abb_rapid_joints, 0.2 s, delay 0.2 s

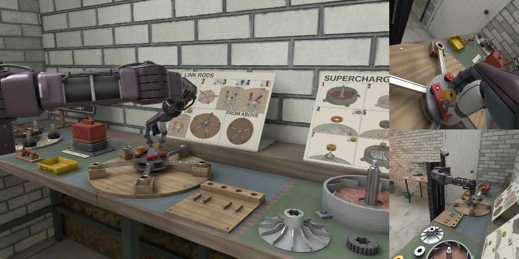R joints 94 33 -103 69 135 -77 -87, 520 -103 111, 0 0 -100, -42 91 0, 19, tips 13 23 104, 20 55 105, 5 53 105, -8 36 48, -18 35 43. Torso joints 634. Base. Camera -120 -917 384, 69 69 -22, 70 -71 -1
MoveAbsJ [94.1,33.4,-103.3,69.3,134.6,-76.6,-87.4], vmax, fine, tool0;
g_MoveTo 18.6;
Set_thumb [12.6,23.0,104.0];
Set_index [19.8,55.0,105.1];
Set_middle [5.2,53.4,105.2];
Set_ring [-8.1,36.0,48.0];
Set_little [-18.4,35.3,43.0];
Set_torso [633.6];
Set_base [0.0,0.0,0.0];

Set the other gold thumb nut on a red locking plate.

MoveAbsJ [93.8,32.8,-104.3,68.6,135.2,-75.9,-88.3], vmax, fine, tool0;
g_MoveTo 3.6;
Set_thumb [12.6,33.0,102.0];
Set_index [19.8,50.0,104.1];
Set_middle [5.2,48.4,103.2];
Set_ring [-8.1,36.0,48.1];
Set_little [-18.4,34.4,44.0];
